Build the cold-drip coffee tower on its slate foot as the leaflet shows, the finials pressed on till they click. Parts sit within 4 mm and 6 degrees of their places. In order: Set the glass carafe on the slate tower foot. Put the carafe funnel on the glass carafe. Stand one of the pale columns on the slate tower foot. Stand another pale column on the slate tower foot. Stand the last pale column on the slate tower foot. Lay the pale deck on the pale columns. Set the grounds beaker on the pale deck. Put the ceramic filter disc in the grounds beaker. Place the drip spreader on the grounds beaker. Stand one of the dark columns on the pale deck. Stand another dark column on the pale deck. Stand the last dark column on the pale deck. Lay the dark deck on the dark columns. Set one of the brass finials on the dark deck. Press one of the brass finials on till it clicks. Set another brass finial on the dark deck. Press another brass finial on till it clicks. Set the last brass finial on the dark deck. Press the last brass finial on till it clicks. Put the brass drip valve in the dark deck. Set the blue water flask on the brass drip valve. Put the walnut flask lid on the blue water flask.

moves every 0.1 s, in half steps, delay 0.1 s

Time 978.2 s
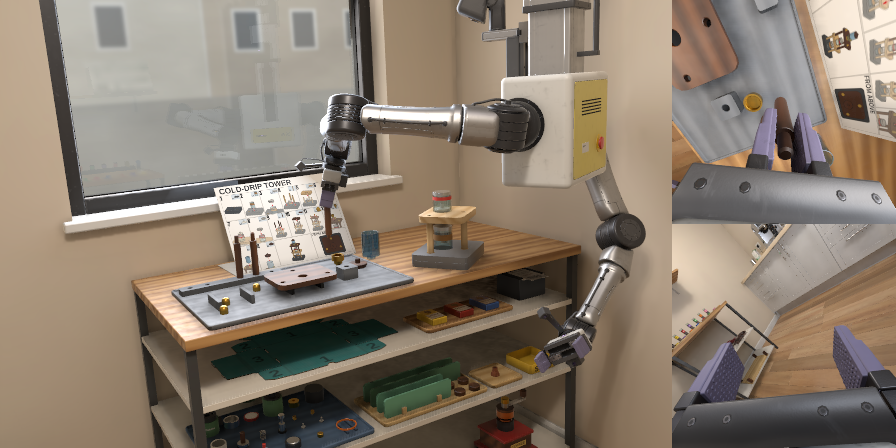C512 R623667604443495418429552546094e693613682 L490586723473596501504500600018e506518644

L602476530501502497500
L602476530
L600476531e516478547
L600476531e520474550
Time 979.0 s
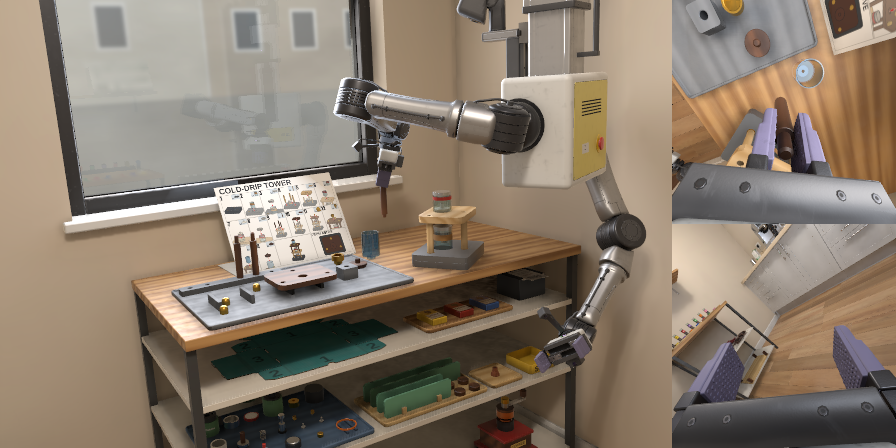C512 R623667604443495418429552546094e693613683 L534575736474597502506500600018e513509662

L599476531
L600476531500502500500
L600476529e545478563
L600478529e549480564
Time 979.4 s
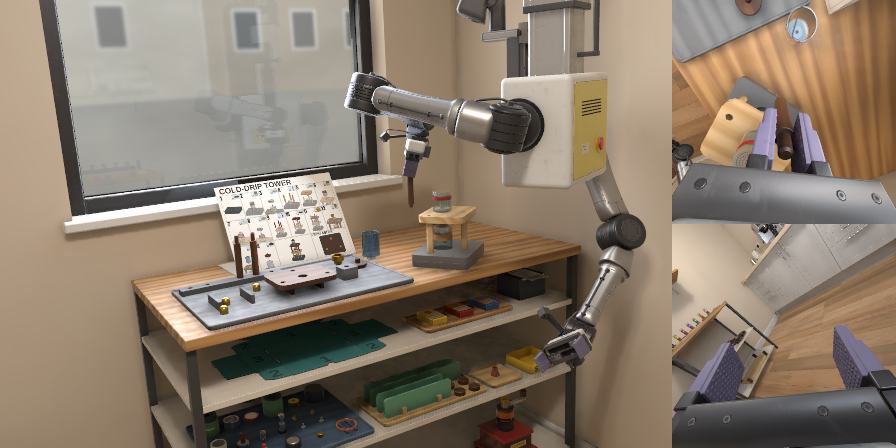C512 R623667604443495418429552546094e693613682 L559569744474597502507500600018e523504679

L595480529e550488561
L585490524499502498500e547494554
L568500521
L542510512
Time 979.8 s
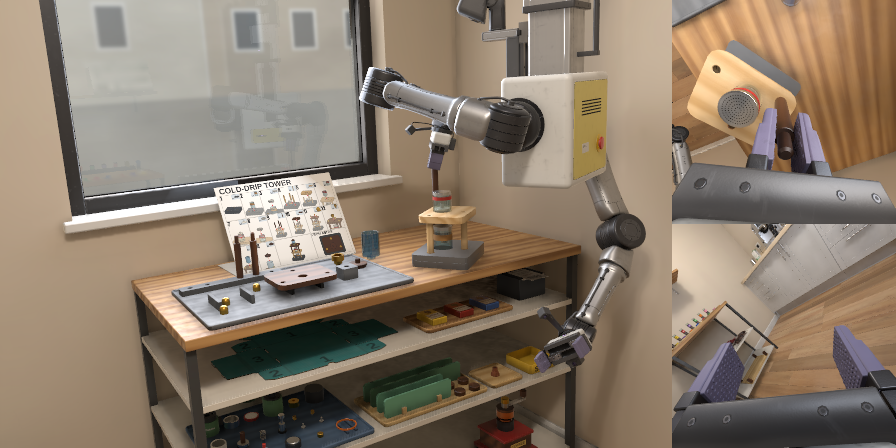C512 R623667604443495418429552546094e693613682 L577567749475597502508500600018e533503691

L520516507
hold
hold
L500500500
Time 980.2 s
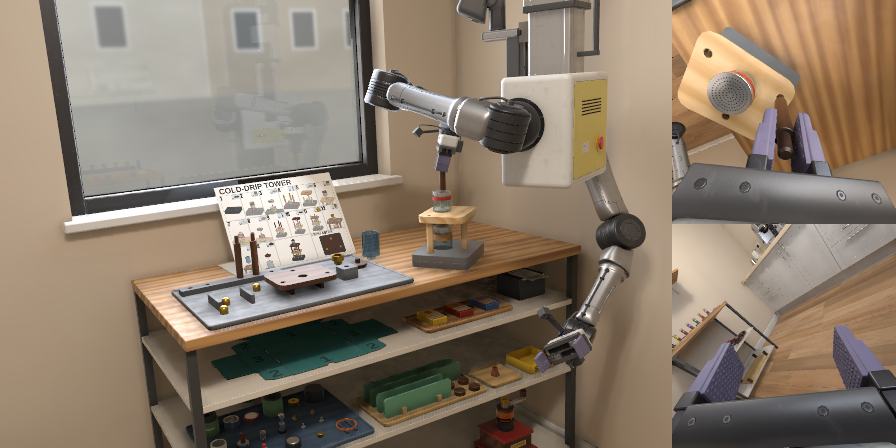C512 R623667604443495418429552546094e693613682 L579569750475597502508500600018e535504693

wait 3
L500508500501500502500
L500518500
L500524500501500502500
L499526498
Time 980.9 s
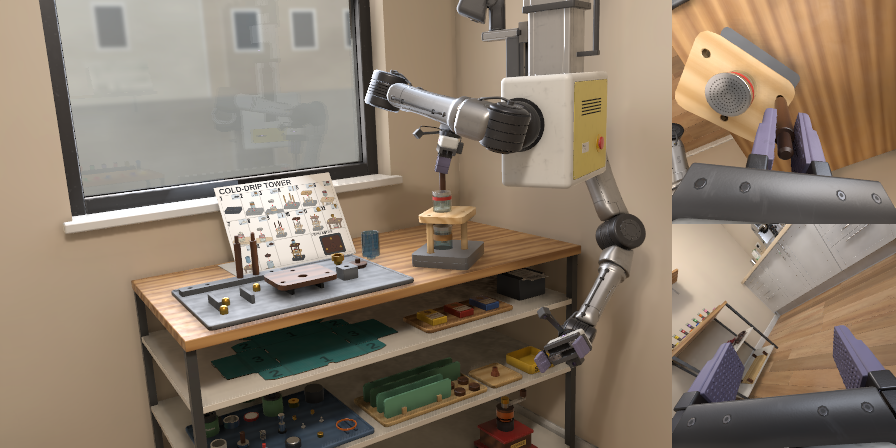C512 R623667604443495418429552546094e693613682 L580571750474597502508500600018e535505694

L499522498
L500516500
L500510500
hold
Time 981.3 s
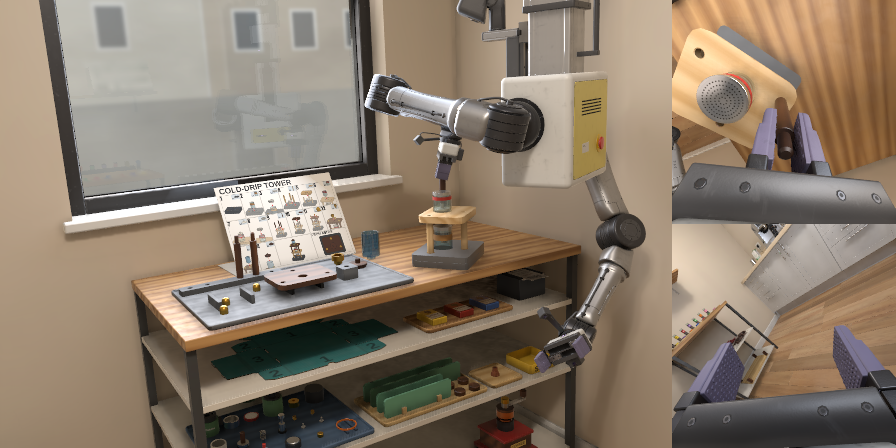C512 R623667604443495418429552546094e693613682 L579576750474596502508500600018e535507694

hold
L500502500500500500513
hold
hold
